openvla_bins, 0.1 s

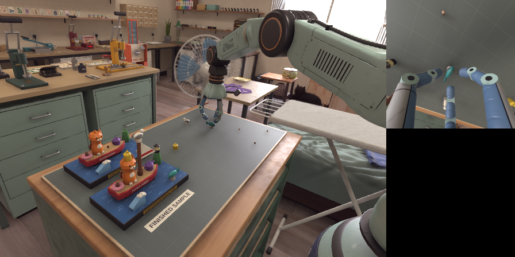R 83 -48 950, -6 90 42, -59 31 -74, 39, tips 0 -27 146, 24 14 147, -23 13 146. Base. Camera 433, 6 -90 -44

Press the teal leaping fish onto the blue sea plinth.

128 128 128 128 128 128 71 128 128 128 128 128 128 128 128 128 128 128 128
